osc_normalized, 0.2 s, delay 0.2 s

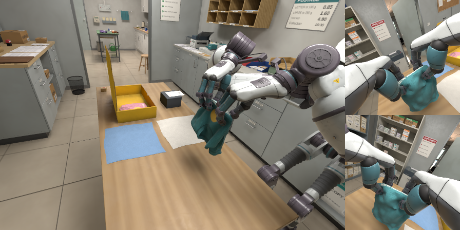R 768 -128 264, 18 23 -96, 97 14 21, 2, tips 21 50 151, 27 73 154, 6 72 153. L 771 -44 262, 18 -23 -96, -97 13 -21, 4, tips 23 -49 151, 29 -73 154, 6 -72 153. Base. Camera 1118 284 525, -37 -77 -52, -92 39 7

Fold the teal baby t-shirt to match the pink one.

[0.000, 0.000, 0.000, 0.000, 0.000, 0.000, 1.00, 0.000, 0.000, 0.000, 0.000, 0.000, 0.000, 0.000, 0.000, 0.000, 0.000, 0.000, 0.000, 0.000, 0.000, 0.000, 1.00, 0.000, 0.000, 0.000, 0.000, 0.000, 0.000, 0.000, 0.000, 0.000, -0.001, 0.019, 0.000]
